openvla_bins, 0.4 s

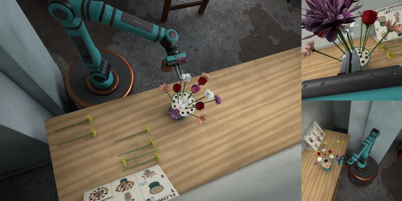R 163 -127 1048, 28 95 -12, -95 26 -20, 4. Base. Camera 1968, 11 -37 -92

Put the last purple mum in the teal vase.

129 145 143 128 128 128 14 128 128 128
